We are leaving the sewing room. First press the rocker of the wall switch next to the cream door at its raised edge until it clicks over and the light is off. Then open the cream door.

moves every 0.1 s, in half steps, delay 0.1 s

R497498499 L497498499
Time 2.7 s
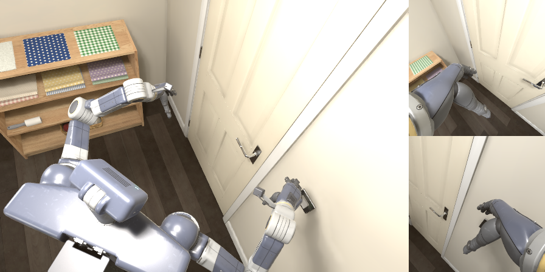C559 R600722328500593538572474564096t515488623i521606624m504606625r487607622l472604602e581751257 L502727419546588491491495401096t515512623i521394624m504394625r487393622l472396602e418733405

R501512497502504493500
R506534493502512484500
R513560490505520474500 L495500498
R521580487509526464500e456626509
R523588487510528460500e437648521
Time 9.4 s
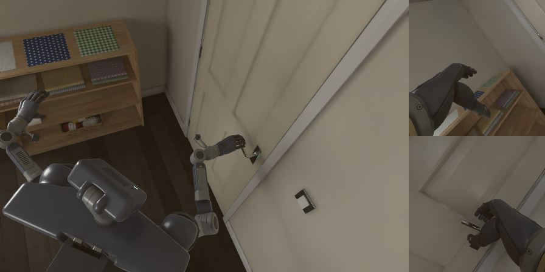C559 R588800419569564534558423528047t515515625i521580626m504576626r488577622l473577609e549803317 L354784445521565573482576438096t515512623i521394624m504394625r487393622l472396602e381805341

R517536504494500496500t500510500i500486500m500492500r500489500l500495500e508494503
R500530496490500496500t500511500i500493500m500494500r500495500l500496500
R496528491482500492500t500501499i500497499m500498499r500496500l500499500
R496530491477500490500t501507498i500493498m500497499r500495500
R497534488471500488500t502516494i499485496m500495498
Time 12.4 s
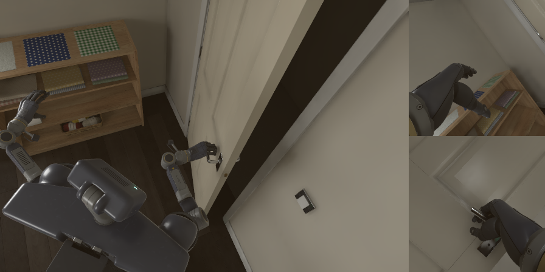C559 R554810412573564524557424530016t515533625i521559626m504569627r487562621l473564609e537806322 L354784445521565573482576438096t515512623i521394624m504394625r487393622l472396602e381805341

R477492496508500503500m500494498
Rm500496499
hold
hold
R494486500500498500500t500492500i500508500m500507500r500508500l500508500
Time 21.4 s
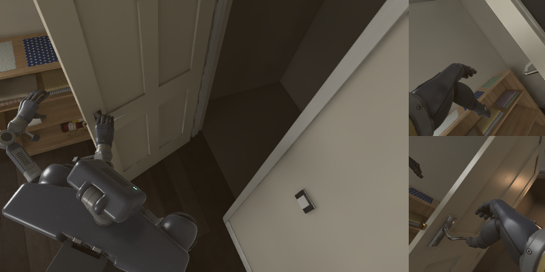C559 R428775416490564576493423563065t515507624i521587626m504587625r488588622l472590609e485805315 L355784444521564573482576438096t515512623i521394624m504394625r487393622l472396602e382805341

hold
hold
hold
R503496497
hold
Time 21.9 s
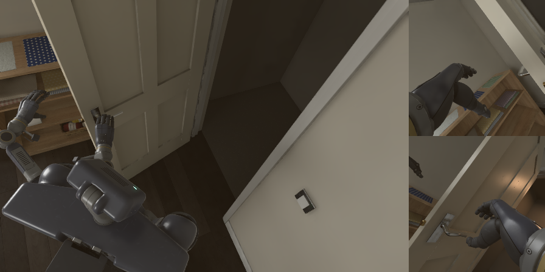C559 R428775416491564576493423564065t515507624i521587626m504587625r488588622l472590609e485805315 L354784445521565573482576438096t515512623i521394624m504394625r487393622l472396602e382805341

hold
hold
hold
R502498495
hold
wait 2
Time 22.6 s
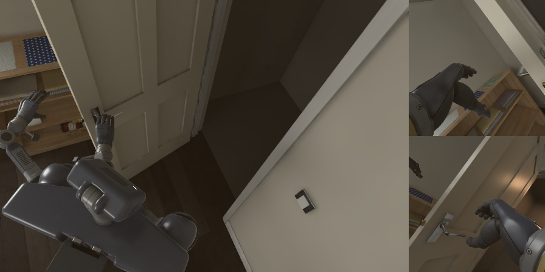C559 R428775416491564576493423564065t515507624i521587626m504587625r488588622l472590609e485805315 L354784445521565573482576438096t515512623i521394624m504394625r487393622l472396602e382805341

hold
hold
hold
hold
hold
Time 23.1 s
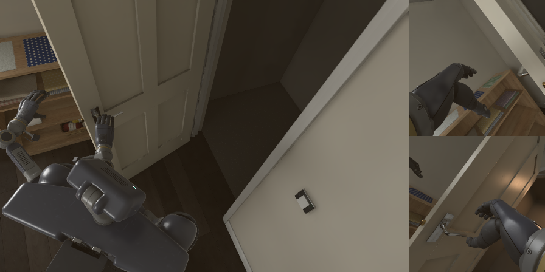C559 R428775416491564576493423564065t515507624i521587626m504587625r488588622l472590609e485805315 L354784445521565573482576438096t515512623i521394624m504394625r487393622l472396602e382805341

hold
hold
hold
hold
hold
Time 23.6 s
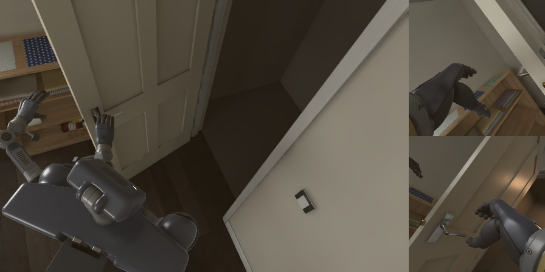C559 R428775416491564576493423564065t515507624i521587626m504587625r488588622l472590609e485805315 L354784445521565573482576438096t515512623i521394624m504394625r487393622l472396602e382805341

done
